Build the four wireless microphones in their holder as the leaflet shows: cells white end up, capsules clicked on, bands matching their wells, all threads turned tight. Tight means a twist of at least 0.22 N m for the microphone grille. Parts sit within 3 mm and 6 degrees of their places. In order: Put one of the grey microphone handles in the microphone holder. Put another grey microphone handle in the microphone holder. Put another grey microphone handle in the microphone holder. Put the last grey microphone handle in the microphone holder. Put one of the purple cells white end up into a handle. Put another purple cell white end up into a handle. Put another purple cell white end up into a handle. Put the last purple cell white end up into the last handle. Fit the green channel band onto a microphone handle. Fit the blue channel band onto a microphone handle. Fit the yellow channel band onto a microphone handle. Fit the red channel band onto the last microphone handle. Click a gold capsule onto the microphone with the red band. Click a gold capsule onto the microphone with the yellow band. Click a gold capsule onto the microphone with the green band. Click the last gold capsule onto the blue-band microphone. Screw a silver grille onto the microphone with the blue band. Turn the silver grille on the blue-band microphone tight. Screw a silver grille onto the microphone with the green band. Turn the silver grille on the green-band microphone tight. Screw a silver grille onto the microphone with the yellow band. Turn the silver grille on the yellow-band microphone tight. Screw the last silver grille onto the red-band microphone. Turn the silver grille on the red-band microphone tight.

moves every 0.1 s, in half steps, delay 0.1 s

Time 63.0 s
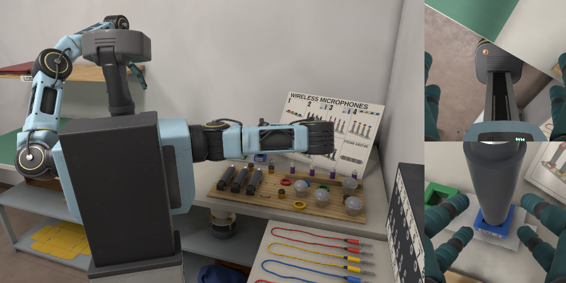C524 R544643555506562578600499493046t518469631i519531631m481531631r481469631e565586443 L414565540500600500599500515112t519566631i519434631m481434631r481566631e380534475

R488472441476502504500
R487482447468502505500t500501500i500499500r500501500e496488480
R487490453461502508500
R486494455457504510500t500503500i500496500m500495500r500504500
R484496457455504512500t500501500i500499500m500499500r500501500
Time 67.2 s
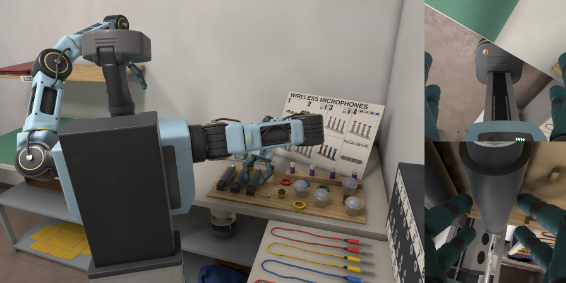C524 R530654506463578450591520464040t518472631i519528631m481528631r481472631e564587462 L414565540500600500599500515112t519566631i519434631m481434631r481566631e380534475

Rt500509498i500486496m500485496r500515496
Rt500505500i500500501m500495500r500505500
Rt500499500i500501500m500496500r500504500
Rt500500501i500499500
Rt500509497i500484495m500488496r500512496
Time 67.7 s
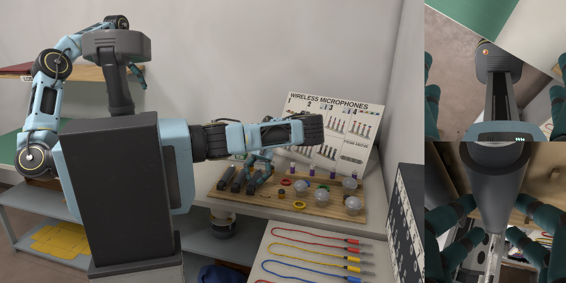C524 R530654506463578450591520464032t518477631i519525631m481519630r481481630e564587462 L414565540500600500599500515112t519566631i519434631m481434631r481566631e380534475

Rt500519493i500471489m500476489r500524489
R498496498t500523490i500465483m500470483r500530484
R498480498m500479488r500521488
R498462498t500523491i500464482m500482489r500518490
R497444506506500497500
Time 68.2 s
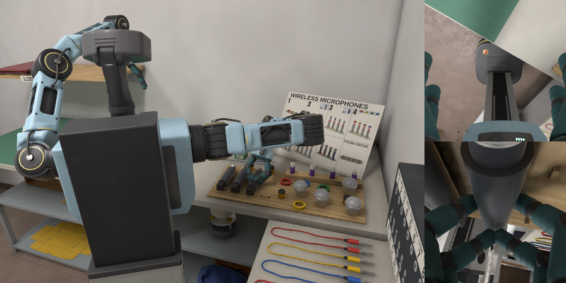C524 R530653506463578450591520464028t518479630i519523631m481505625r481495625e564587462 L414565540500600500599500515112t519566631i519434631m481434631r481566631e380534475

R495432515513500493500
R495434527521500488500
R491440535529500485500
R490450543532498483500
R491454547536498482500
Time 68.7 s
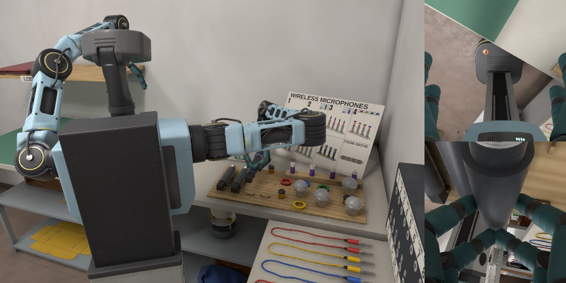C524 R530641511468586460592518467028t518479630i519523631m481505626r481495626e564585459 L414565540500600500599500515112t519566631i519434631m481434631r481566631e380534475

R491458549538498482500
R491462549540500482500
R489466549542500482500
R489470551542498482500
R489476553542498482500
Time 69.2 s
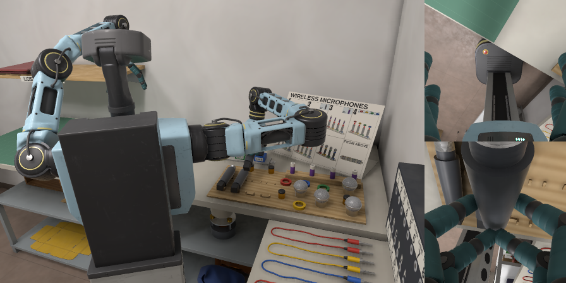C524 R528632523482597487595514473028t518479630i519523631m481505626r481495626e565584458 L414565540500600500599500515112t519566631i519434631m481434631r481566631e380534475

R489480553543498484500
R489486553543498484500
R489490553543498484500
R489496555543498484500
R490500557543500484500
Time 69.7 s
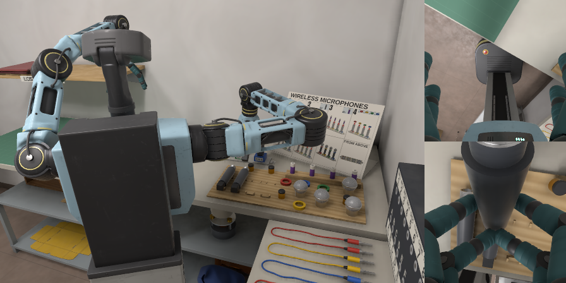C524 R526628536495598518597509478028t518479630i519523631m481505626r481495626e564584458 L414565540500600500599500515112t519566631i519434631m481434631r481566631e380534475

R490506559543500484500
R488510559545498486500
R490512559545498486500
R490512557545498486500
R490512557543498486500
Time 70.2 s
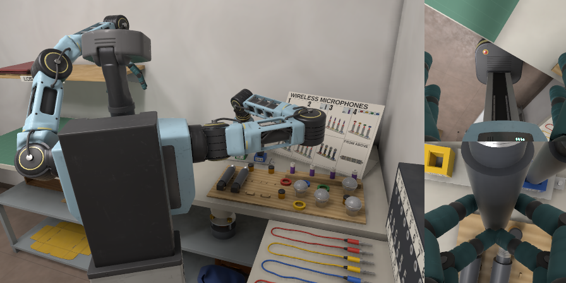C524 R525630551506587549598504481028t518479630i519523631m481505626r481495626e564584460 L414565540500600500599500515112t519566631i519434631m481434631r481566631e380534475

R489514555543498486500
R489516553539498488500
R490520545535498491500
R491524533527498493500
R494526521520498494500
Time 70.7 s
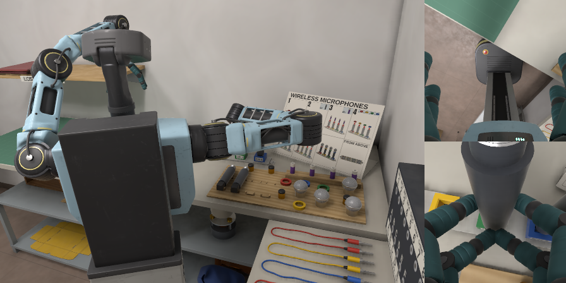C524 R523633564513567573598501482028t518479630i519523631m481505626r481495626e563587464 L414565540500600500599500515112t519566631i519434631m481434631r481566631e380534475

R497520508
hold
hold
hold
hold
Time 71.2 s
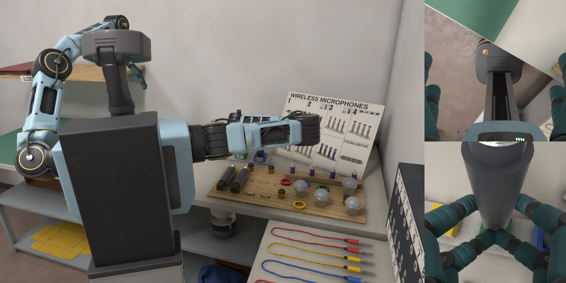C524 R522636567513561578599500483028t518479630i519523631m481505626r481495626e563589466 L414565540500600500599500515112t519566631i519434631m481434631r481566631e380534475

R498500498
R496504498502502498500
R496506496
R498510496
R498510496
R498510498
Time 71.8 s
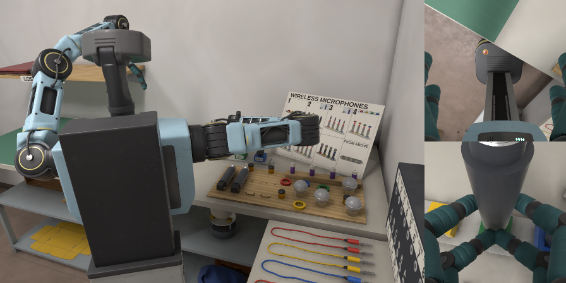C524 R522638567515560579598499482028t518479630i519523631m481505626r481495626e563589467 L414565540500600500599500515112t519566631i519434631m481434631r481566631e380534475

R498510498
R498510498
R498510498
R498510498
R500510496t500522492i500463481
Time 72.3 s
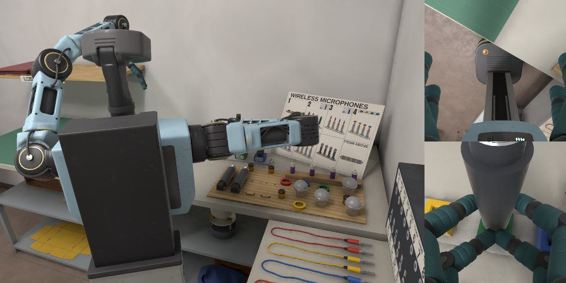C524 R522641567515560579598499482028t518479630i519523631m481505626r481495626e562590467 L414565540500600500599500515112t519566631i519434631m481434631r481566631e380534475

R500510496
R500510496
R498510498
R498510498
R498508498
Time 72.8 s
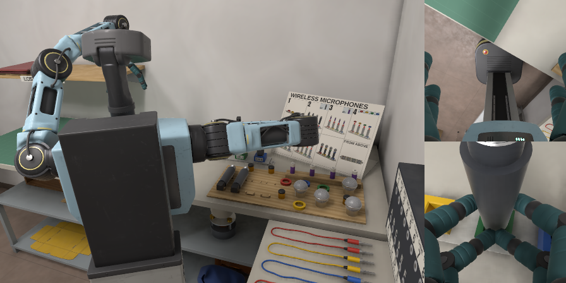C524 R522644567515560579598499482028t518478630i519522631m481505626r481495626e562590468 L414565540500600500599500515112t519566631i519434631m481434631r481566631e380534475

R498506498
R498504498
Rt500512497i500480493m500490495r500509495
Rt500499500i500499500m500501500r500501500
Rt500498500i500502500m500502500r500498500
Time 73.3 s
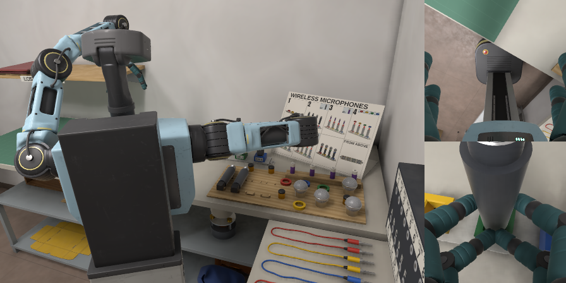C524 R522645567515560579598499482029t518478631i519523631m481506626r481495626e562591468 L414565540500600500599500515112t519566631i519434631m481434631r481566631e380534475

R500500498t500496500i500504500m500504500r500496500
Rt500491500i500509500m500515502r500484502
Rt500490500i500510500m500518504r500481504
Rt500495500i500504500m500518504r500482504
Rm500512503r500488503
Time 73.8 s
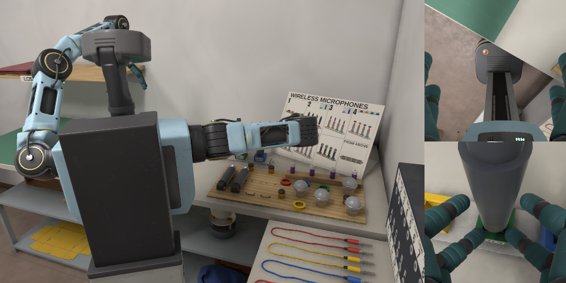C524 R522646567515560579598499482048t518468631i519532631m481520629r481480629e562591468 L414565540500600500599500515112t519566631i519434631m481434631r481566631e380534475

Rt500502500m500507501r500493501
Rm500504501r500496501
Rr500497500
Rm500502500
hold
Rm500501500
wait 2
R494488482
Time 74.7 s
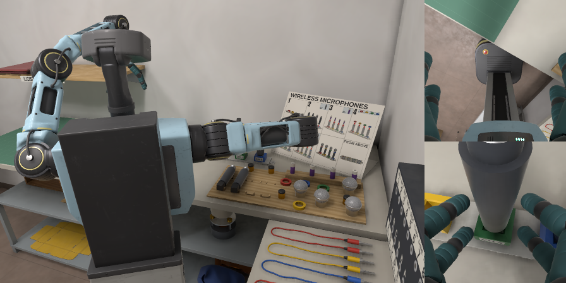C524 R522645567515560579598499482046t518469631i519531631m481531631r481469631e562591468 L414565540500600500599500515112t519566631i519434631m481434631r481566631e380534475

R492476465
R489466449496500500500
R488464441492500501500i500498500m500498500r500501500
R488470439482502504500i500499500m500499500r500500501
R490478443473502507500i500498500m500498500r500501500
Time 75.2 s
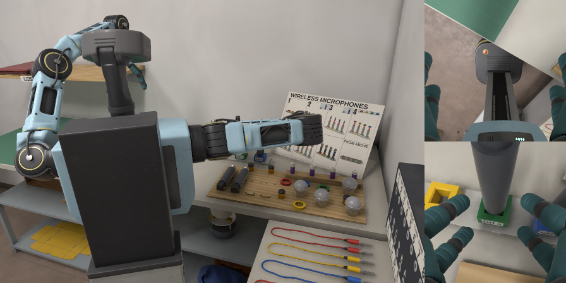C524 R521640558514562577598499482046t518469631i519531631m481531631r481469631e564588463 L414565540500600500599500515112t519566631i519434631m481434631r481566631e380534475

R493486446463504510500i500499500m500501500
R495490450459504510500i500498500m500498500r500502500
R493494452455504512500i500500499m500501500r500501500
R494496454455504512500i500499500m500499500
R494496454453504515500t500501500i500501500
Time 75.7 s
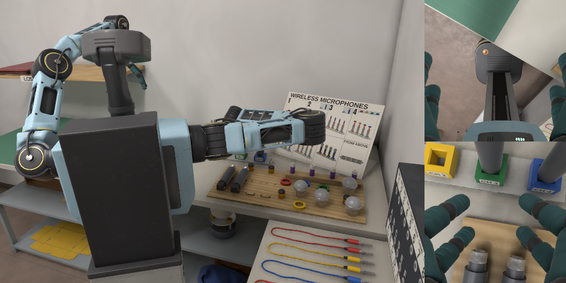C524 R519638547511582556598501479044t518469631i519529631m481530631r481471631e564584459 L414565540500600500599500515112t519566631i519434631m481434631r481566631e380534475

R494496454453504515500t500500501i500499500m500499500r500501500
R495496454453504515500t500504500i500494499m500494499r500506499
R494496456455504514500t500501500i500499500m500499500r500501500
R494496456455504514500i500501500m500501500r500499500
R496498456455504516500m500502500
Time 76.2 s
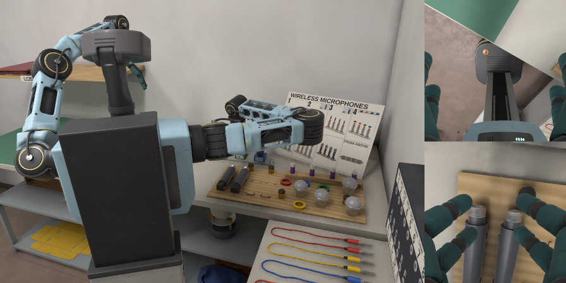C524 R518638537503597525597503475039t518471631i519527631m481527631r481473631e564585462 L414565540500600500599500515112t519566631i519434631m481434631r481566631e380534475

R495498454455504516500
R495498454455504516500t500501500i500500501
R496498456455504516500
R496500456455504516500i500499500m500499500r500501500
R496500456456504518500
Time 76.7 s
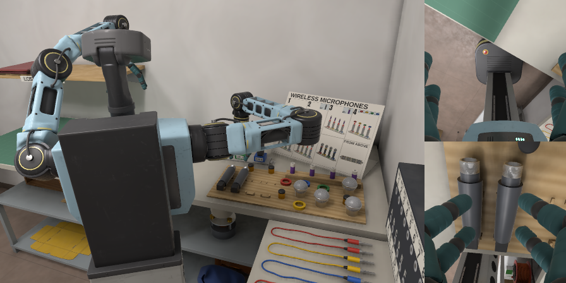C524 R518638526491599491595506471041t518471631i519529631m481529631r481471631e563586465 L414565540500600500599500515112t519566631i519434631m481434631r481566631e380534475

R496500456456504518500
R496500456458504518500
R496502458460504518500t500501500i500499500m500499500r500501500
R496508460462504518500
R496514464465504515500
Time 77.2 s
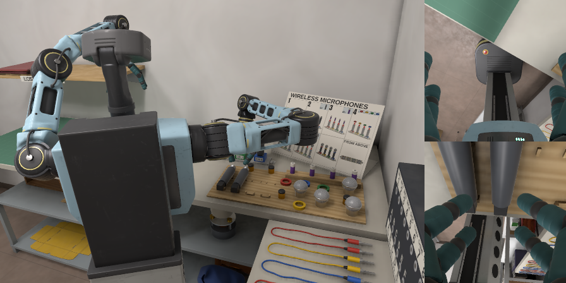C524 R517638516476589460593509465040t518472631i519528631m481528631r481472631e562588468 L414565540500600500599500515112t519566631i519434631m481434631r481566631e380534475

R497522472473502511500
R498528480483502508500
R499522488
Ri500501500
hold
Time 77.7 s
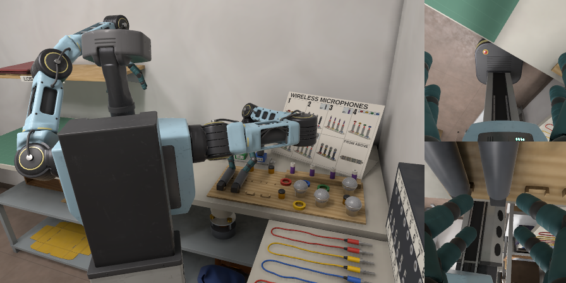C524 R517643511469579447592510462039t518472631i519527631m481527631r481473631e562590470 L414565540500600500599500515112t519566631i519434631m481434631r481566631e380534475

R498498498
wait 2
R500506498503498506500
R500514498505498512500
R500528498505498514500
R500540498505498514500
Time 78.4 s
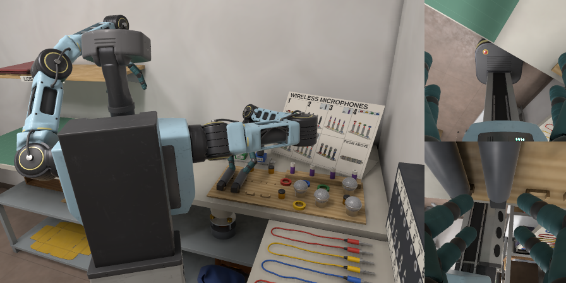C524 R517644511467579448592513463039t518472631i519528631m481527631r481473631e562590469 L414565540500600500599500515112t519566631i519434631m481434631r481566631e380534475

R500546498
R500544498
R498530498
R498516496
hold
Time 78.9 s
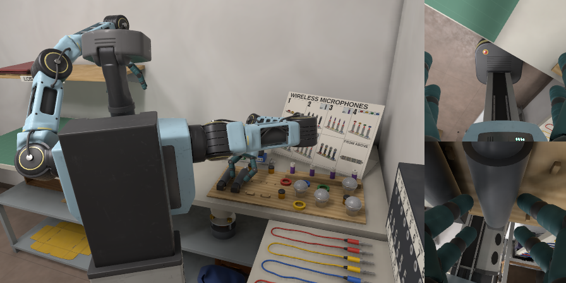C524 R517653511463578449591520464039t518472631i519528631m481527631r481473631e562591469 L414565540500600500599500515112t519566631i519434631m481434631r481566631e380534475

hold
R500498498
Rt500506500i500494500m500495500r500505500
Rt500502500i500497500m500497500r500503500
Rt500509498i500485497m500486497r500514497
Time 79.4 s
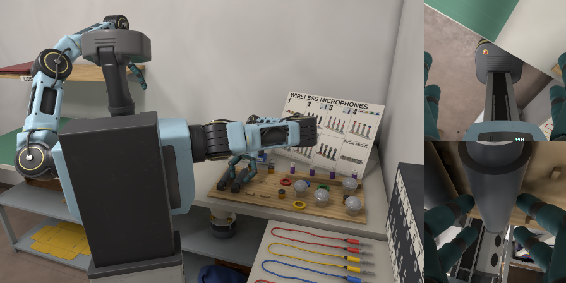C524 R517654511463578449591520464035t518475631i519526631m481525631r481474631e562591469 L414565540500600500599500515112t519566631i519434631m481434631r481566631e380534475

Rt501500500i500500501m500496500r500504500
Rt500499500i500501500m500496500r500504500
Rt500501500i500498500m500501501r500499501
Rt500511497i500482494m500487495r500513495
Rt500520493i500470487m500474488r500526488
R498496498t500523491i500465483m500470484r500530484
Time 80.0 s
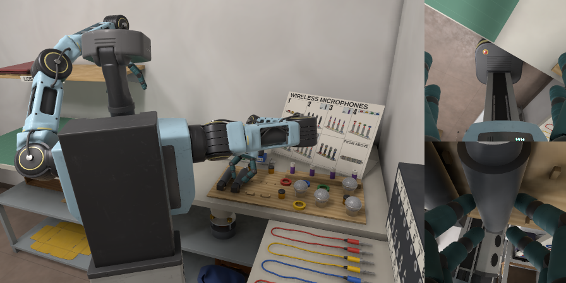C524 R517654511463578449591520464031t519477631i519523631m481517630r481483630e562591469 L414565540500600500599500515112t519566631i519434631m481434631r481566631e380534475

R498480498m500480489r500520489
R498462500502500500500t500523491i500464482m500482490r500518490
R497444506508500497500
R494432517513498493500
R491434529521498490500
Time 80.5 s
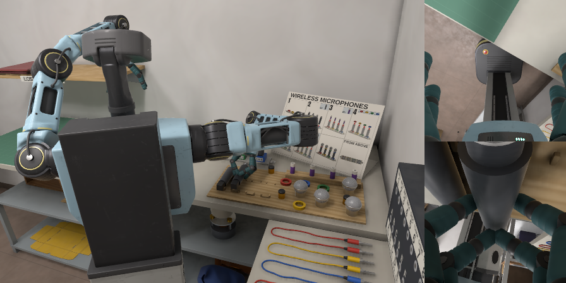C524 R517649512464579451591520464028t519478630i519522631m481505626r481495626e562590468 L414565540500600500599500515112t519566631i519434631m481434631r481566631e380534475

R488440537529498485500
R484450546534500483500
R485454550536500482500
R483458552538500482500
R483462552540498482500
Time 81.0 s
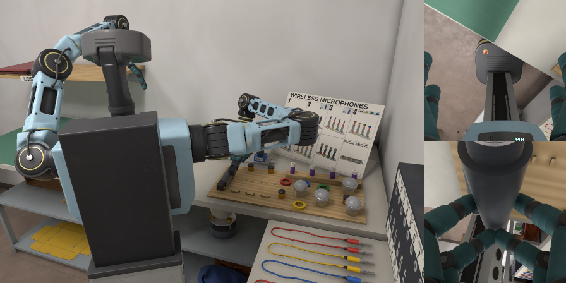C524 R514637521474591469594517469028t519478630i519522631m481505626r481495626e562588469 L414565540500600500599500515112t519566631i519434631m481434631r481566631e380534475

R483466554542498482500
R483470554542498482500
R481474556542498482500e496498519
R481480556540498482500e496496520
R482486558543500484500
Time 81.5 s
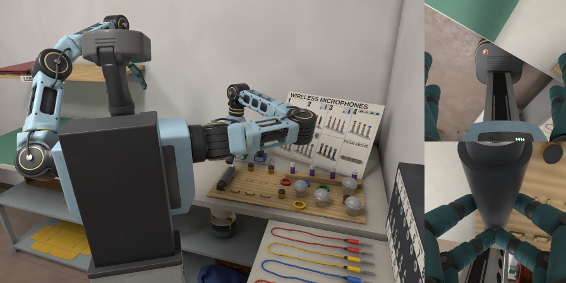C524 R511630534487599499596512475028t519478630i519522631m481505626r481495626e561588473 L414565540500600500599500515112t519566631i519434631m481434631r481566631e380534475

R482492558543500484500
R482496558543498484500
R482502558543498484500
R482506560545498484500
R482510560545498486500
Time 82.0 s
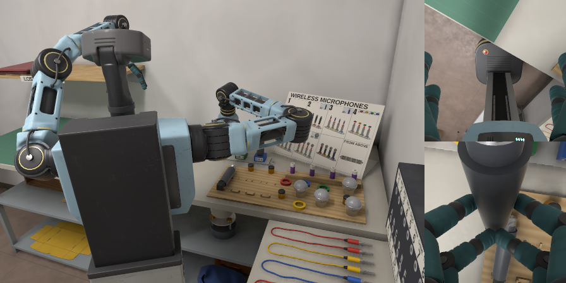C524 R508628549500595530598507479028t519478630i519522631m481505626r481495626e559589477 L414565540500600500599500515112t519566631i519434631m481434631r481566631e380534475

R480510562545498486500
R482512560543498486500
R482512560543498486500
R484516558543498486500
R483518554541498488500
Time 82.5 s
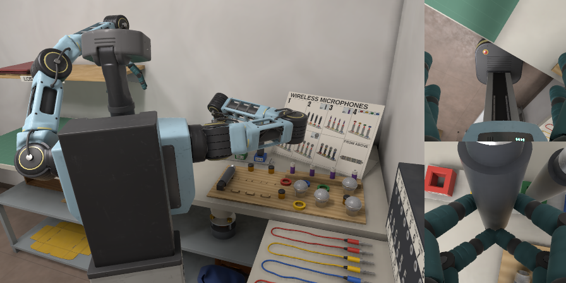C524 R504631564509580560598503482028t519478630i519522631m481505626r481495626e557592481 L414565540500600500599500515112t519566631i519434631m481434631r481566631e380534475

R485520548535498491500
R489524535527500493500
R492528523520500494500
R495520511
hold
